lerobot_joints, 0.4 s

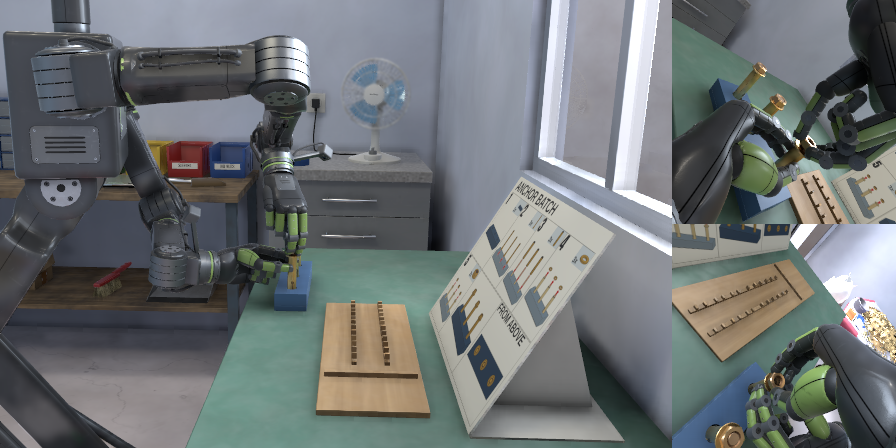R joints 96 16 -117 104 -94 101 -7, 400 -128 116, -3 -1 -100, 7 -100 0, 10, tips 14 33 124, 25 60 125, 6 56 125, -9 40 59, -21 40 53. L joints 23 -8 -91 78 121 100 0, 395 -126 79, 89 -43 -14, -44 -90 0, 12, tips 16 -33 124, 23 -60 126, 7 -59 125, -10 -43 56, -22 -42 51. Torso joints 439. Base. Camera 186 -1312 441, 24 94 -23, 97 -24 2
{"right_j1.pos": 95.7, "right_j2.pos": 15.5, "right_j3.pos": -116.7, "right_j4.pos": 104.3, "right_j5.pos": -93.7, "right_j6.pos": 101.4, "right_j7.pos": -6.6, "right_grip.pos": 11, "right_thumb_x.pos": 13.6, "right_thumb_y.pos": 32.6, "right_thumb_z.pos": 123.7, "right_index_x.pos": 24.7, "right_index_y.pos": 59.5, "right_index_z.pos": 125.5, "right_middle_x.pos": 6.1, "right_middle_y.pos": 56.2, "right_middle_z.pos": 124.5, "right_ring_x.pos": -9.4, "right_ring_y.pos": 40.3, "right_ring_z.pos": 59.1, "right_little_x.pos": -21.0, "right_little_y.pos": 39.9, "right_little_z.pos": 53.2, "left_j1.pos": 23.3, "left_j2.pos": -7.8, "left_j3.pos": -91.4, "left_j4.pos": 78.2, "left_j5.pos": 120.7, "left_j6.pos": 100.5, "left_j7.pos": 0.4, "left_grip.pos": 12, "left_thumb_x.pos": 16.2, "left_thumb_y.pos": -32.7, "left_thumb_z.pos": 123.7, "left_index_x.pos": 23.4, "left_index_y.pos": -59.5, "left_index_z.pos": 125.7, "left_middle_x.pos": 6.9, "left_middle_y.pos": -59.3, "left_middle_z.pos": 124.8, "left_ring_x.pos": -10.1, "left_ring_y.pos": -43.0, "left_ring_z.pos": 55.7, "left_little_x.pos": -21.8, "left_little_y.pos": -41.5, "left_little_z.pos": 50.8, "t1.pos": 439.5, "forward.pos": 0.0, "left.pos": 0.0, "turn_left.pos": 0.0}

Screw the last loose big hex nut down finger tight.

{"right_j1.pos": 93.4, "right_j2.pos": 14.9, "right_j3.pos": -115.4, "right_j4.pos": 85.3, "right_j5.pos": -69.1, "right_j6.pos": 101.3, "right_j7.pos": 21.0, "right_grip.pos": 0, "right_thumb_x.pos": 17.4, "right_thumb_y.pos": 50.8, "right_thumb_z.pos": 117.6, "right_index_x.pos": 22.2, "right_index_y.pos": 48.3, "right_index_z.pos": 121.3, "right_middle_x.pos": 5.4, "right_middle_y.pos": 49.8, "right_middle_z.pos": 121.6, "right_ring_x.pos": -10.4, "right_ring_y.pos": 41.3, "right_ring_z.pos": 56.4, "right_little_x.pos": -21.0, "right_little_y.pos": 40.9, "right_little_z.pos": 51.6, "left_j1.pos": 23.1, "left_j2.pos": -7.9, "left_j3.pos": -91.4, "left_j4.pos": 78.1, "left_j5.pos": 120.5, "left_j6.pos": 100.3, "left_j7.pos": 0.3, "left_grip.pos": 0, "left_thumb_x.pos": 15.3, "left_thumb_y.pos": -48.6, "left_thumb_z.pos": 118.7, "left_index_x.pos": 21.7, "left_index_y.pos": -47.1, "left_index_z.pos": 121.3, "left_middle_x.pos": 6.2, "left_middle_y.pos": -50.8, "left_middle_z.pos": 120.8, "left_ring_x.pos": -10.2, "left_ring_y.pos": -43.3, "left_ring_z.pos": 55.5, "left_little_x.pos": -21.2, "left_little_y.pos": -41.1, "left_little_z.pos": 51.7, "t1.pos": 439.9, "forward.pos": 0.1, "left.pos": 0.0, "turn_left.pos": 0.0}
